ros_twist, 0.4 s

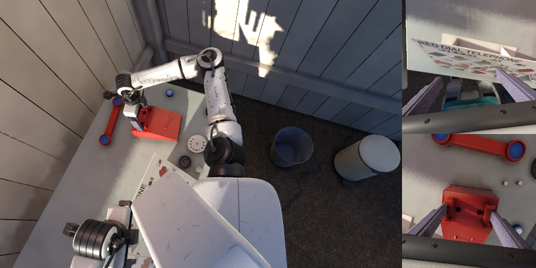R 385 -502 102, 1 0 -100, -8 -100 0, 101. L 303 -33 318, 0 0 -100, 0 -100 0, 128. Base. Camera 103 -60 1058, 2 -36 -93, -100 -3 -1

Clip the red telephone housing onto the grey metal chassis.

right_twist: {linear: {x: 0.001, y: -0.001, z: 0.000}, angular: {x: 0.00, y: 0.00, z: 0.01}}
right_gripper: {position: 0.116}
left_twist: {linear: {x: 0.000, y: 0.000, z: 0.000}, angular: {x: 0.00, y: 0.00, z: 0.00}}
left_gripper: {position: 0.128}
cmd_vel: {linear: {x: 0.000, y: 0.000}, angular: {z: 0.000}}
